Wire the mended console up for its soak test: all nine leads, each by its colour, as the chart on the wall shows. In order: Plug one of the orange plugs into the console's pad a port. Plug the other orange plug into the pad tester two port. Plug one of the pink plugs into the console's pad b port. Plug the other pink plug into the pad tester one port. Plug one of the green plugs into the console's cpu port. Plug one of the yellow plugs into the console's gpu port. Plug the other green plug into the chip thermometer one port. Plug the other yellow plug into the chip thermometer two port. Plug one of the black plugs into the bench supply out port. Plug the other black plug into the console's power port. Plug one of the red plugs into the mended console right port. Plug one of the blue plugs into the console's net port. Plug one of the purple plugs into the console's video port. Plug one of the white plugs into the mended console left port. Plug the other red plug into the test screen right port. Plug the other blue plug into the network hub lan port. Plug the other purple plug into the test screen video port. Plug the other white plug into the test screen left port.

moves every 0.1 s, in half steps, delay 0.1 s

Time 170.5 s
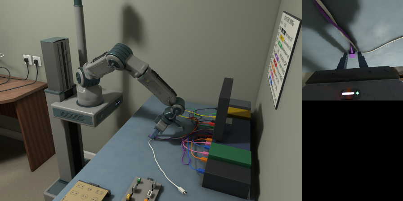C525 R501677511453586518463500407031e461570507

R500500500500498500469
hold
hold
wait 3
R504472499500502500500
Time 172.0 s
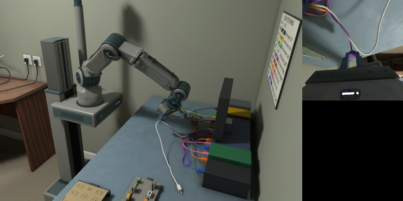C525 R512653514469587539421500438019e455560510

R547482509500570498500
R548480507500568500500
R548482507500568500500
R548482505500568500500
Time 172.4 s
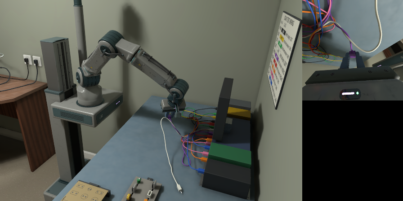C525 R523649516496587549400500491019e452556512

R548482505500568500500
R549480503500568500500
R548482505500568500500
R547482503498568500500
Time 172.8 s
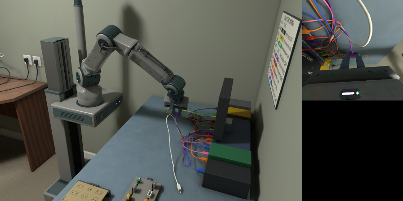C525 R534645516521587545409501541019e450550517

R545482500498568500500
R545482500500568502500
R544482498500568502500
R544484498498568501500
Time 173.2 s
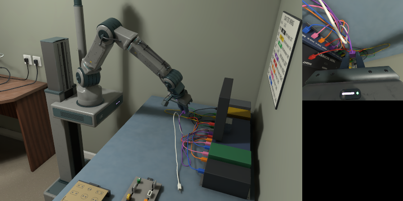C525 R542642516538587531435501576019e450545524

R542484497498568501500
R541482499500570502500
R542484497500570502500
R540486497498568501500
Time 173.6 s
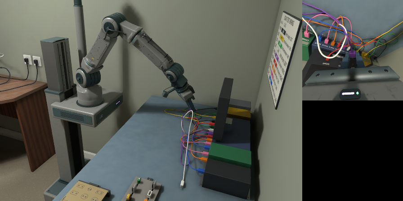C525 R551638516547588508480501598019e454540537

R540492495497566503500
R549510491498558501500
R557534487500546502500
R551548485500528502500
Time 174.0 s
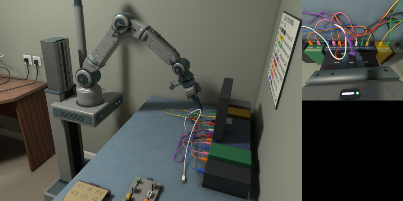C525 R562637514545588484531502595019e468544556

R538544486500512500500
R518526492498504500500
R505510495
R500502500500500500500
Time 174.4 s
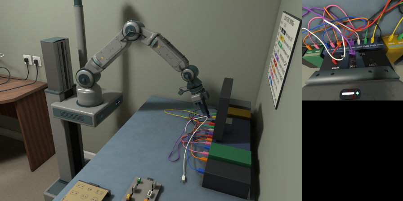C525 R569644512543588479539503592019e475550557

hold
R500500498
R512496493498500500500
R524494487496498499500
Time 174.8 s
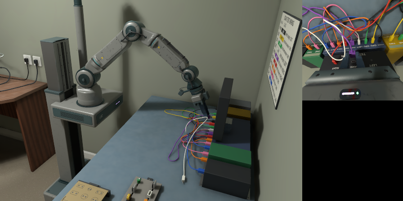C525 R569644512543588479539502592019e475550556

R524498487
R519498490
R514498493
R514500495
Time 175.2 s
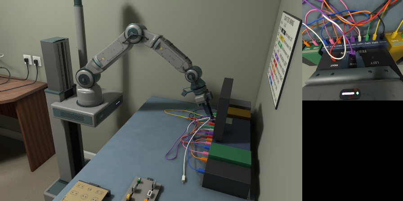C525 R574644509543587478538504592019e478553555

R514500493
R518502492499500498500
R521502490
R523502491
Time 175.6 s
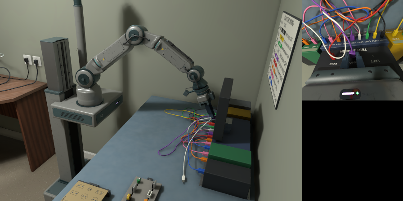C525 R576643509543588478538504592019e479555555

R518502492
R514502493
R507502497
R498502500499502498500
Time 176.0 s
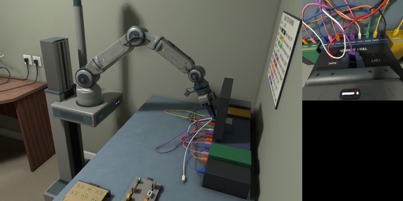C525 R577643508543588478538504592019e480556554

R496502501
hold
hold
R496500499501500502510
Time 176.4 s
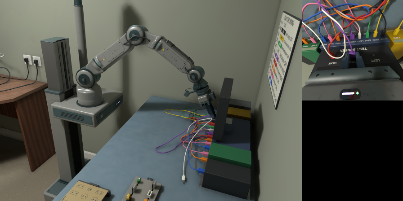C525 R577644508544587477539504592019e479555555

R496500499501500502507
hold
hold
R500496502
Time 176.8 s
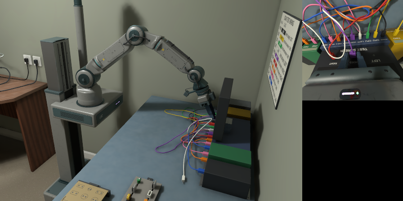C525 R576644508543587478539504592026e479555555

R488476506
R472452504500504500500
R451444482502520499500
R437456452506538499500
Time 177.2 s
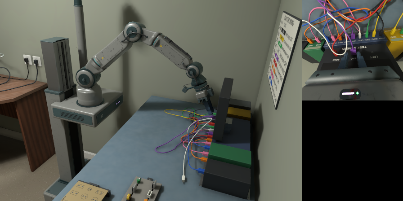C525 R570636508542587476544503590026e474549557

R436486421509554498500
R445512403511564498500
R450524396511568496500e530528497
R451526394509568496503
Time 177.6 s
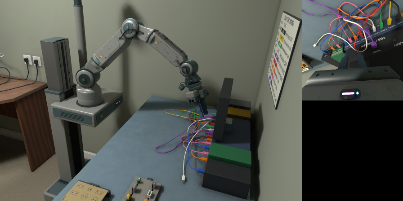C525 R558636489532589466578496562026e475550557

R449526395508568494500
R449526395506568493500
R449526395506568493500
R448524397504568491500
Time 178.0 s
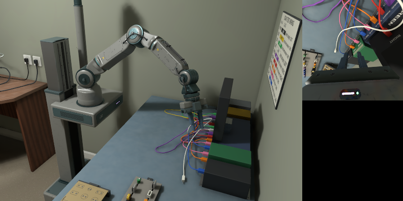C525 R548640469519589459597489523029e480556554

R449524395504568491500
R448528397502566490500
R453540405500560490500
R458554418500552492500
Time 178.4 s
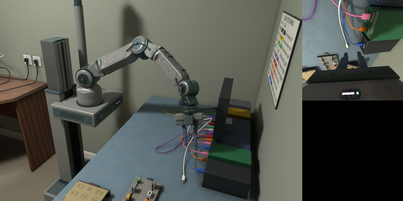C525 R537646448505590456595482474029e486568545

R469568441499536494500
R480576464499518498500
R490570483498506500500
R496558493
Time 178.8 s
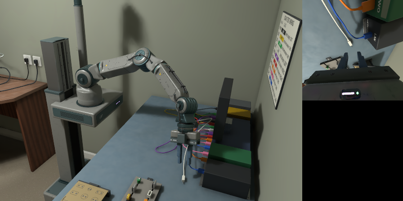C525 R531660437498589455586479454029e489581535

R499534496
R498512500
hold
hold
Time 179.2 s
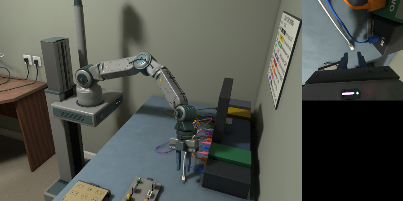C525 R531666436498589455586478454029e490585534

R504498501512488501497
R504498499523476505494
R503498497533466510500
R505502497536462513500
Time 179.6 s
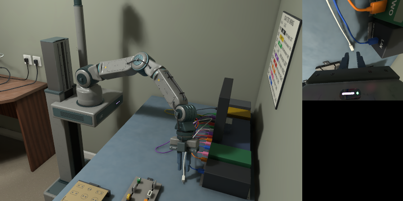C525 R532667436500595468593488465023e486585525

R503502495532466512500
R499504494525476508500
R499502496513486505500
R500500500506496501497
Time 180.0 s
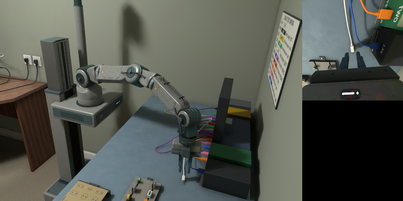C525 R532667435497599485598500481023e480595512

hold
R500500500500500500500
hold
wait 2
R500522500
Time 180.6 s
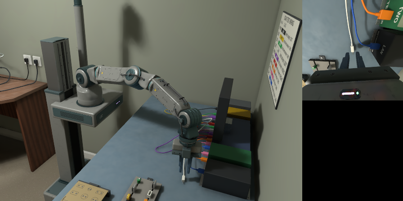C525 R532667435497599485598500481020e480596512

R500544502
R500552502
R500540500
R500524500
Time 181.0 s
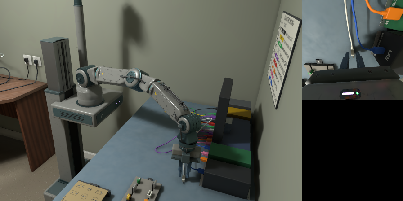C525 R532675435497599485598500482020e481600512

hold
hold
R500498500500500500480
hold
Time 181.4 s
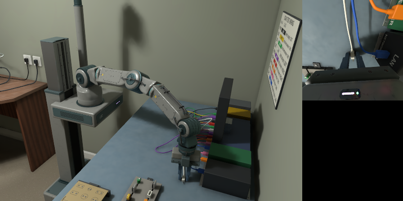C525 R532677435497599485598500482020e481601511

hold
hold
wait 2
R487492503
R474488506
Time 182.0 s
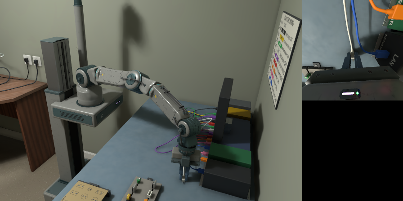C525 R532677435497599486598500482011e481601511

R470496507
R474508506
R485510503
R494502501500500500510
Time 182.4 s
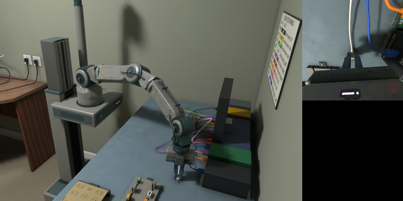C525 R526677436497599485598500481011e481593514

hold
R500500500
hold
R500496500
R500472500496500501500
R500448500489500504500
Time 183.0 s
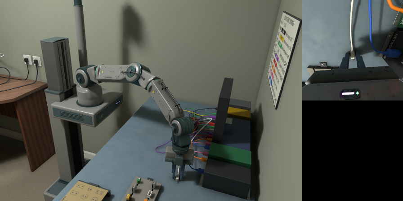C525 R526677436497599486598500482021e481592514

R501450502470500505500e529456568
R500470502453500509500e545462597
R501482504453500509500e544478594
R500484502463500508500e533494571
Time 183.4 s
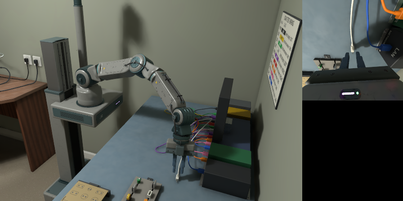C525 R526668437493592462598500482021e488583531

R499492498481500504500e519504539
R500498500e507502514
hold
hold
